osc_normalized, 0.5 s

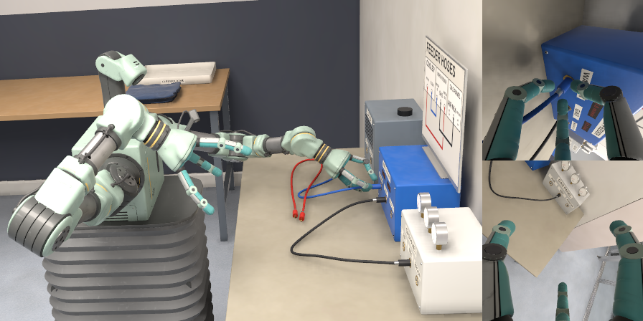R 325 -352 350, 78 7 -62, 27 -93 23, 142, tips 0 -82 147, 71 41 147, -71 41 147. L 708 223 69, 81 -27 -52, 58 48 66, 29, tips 0 22 147, 19 -11 146, -19 -11 146. Base. Camera 454 -1623 880, -7 93 -36, 100 5 -6

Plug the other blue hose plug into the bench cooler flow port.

[-0.002, 0.002, 0.001, 0.000, 0.000, 0.000, -1.00, 0.000, 0.000, 0.000, 0.000, 0.000, 0.000, 0.000, 0.000, 0.000, -0.266, -0.051, 0.178, 0.000, 0.000, 0.000, 0.60, 0.000, 0.000, 0.000, 0.000, 0.000, 0.000, 0.000, 0.000, 0.000, 0.000, 0.000, 0.000]
